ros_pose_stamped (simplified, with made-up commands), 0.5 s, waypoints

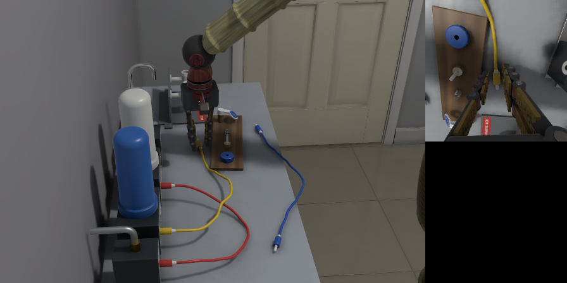R 603 -498 884, -4 -10 -99, 96 -27 -1, 25. Camera 1125 622 1717, -37 -74 -56, -89 45 -1
pose: {position: {x: 0.6027, y: -0.4981, z: 0.8844}, orientation: {x: 0.794, y: 0.605, z: -0.043, w: 0.027}}
gripper: {position: 0.0250}

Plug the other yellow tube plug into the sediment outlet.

pose: {position: {x: 0.6027, y: -0.4977, z: 0.8704}, orientation: {x: 0.794, y: 0.605, z: -0.041, w: 0.030}}
gripper: {position: 0.0002}
